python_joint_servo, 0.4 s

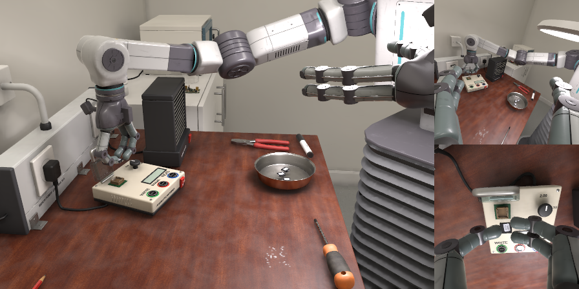R joints 75 37 -36 51 -131 102 -29, 717 -412 97, 0 0 -100, -89 -46 0, 11, tips 0 -15 129, 12 13 130, -12 13 131. L joints 58 25 -13 100 119 -84 59, 588 69 384, -19 -98 -7, -97 17 20, 126, tips 0 75 145, 12 -74 147, -12 -74 147. Torso joints 181. Camera 1053 354 508, -57 -71 -42, -78 63 -1
right.servo_j([1.305, 0.641, -0.622, 0.888, -2.283, 1.775, -0.498])
right.gripper.move(0.011)
right.move_thumb(0.000, -0.015, 0.129)
right.move_index(0.012, 0.013, 0.130)
right.move_middle(-0.012, 0.013, 0.131)
left.servo_j([1.006, 0.441, -0.229, 1.752, 2.079, -1.467, 1.034])
left.gripper.move(0.126)
left.move_thumb(0.000, 0.075, 0.145)
left.move_index(0.012, -0.074, 0.147)
left.move_middle(-0.012, -0.074, 0.147)
torso.move(0.181)

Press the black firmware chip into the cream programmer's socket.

right.servo_j([1.307, 0.642, -0.624, 0.882, -2.287, 1.773, -0.499])
right.gripper.move(0.000)
right.move_thumb(0.000, -0.011, 0.127)
right.move_index(0.012, 0.009, 0.128)
right.move_middle(-0.012, 0.009, 0.129)
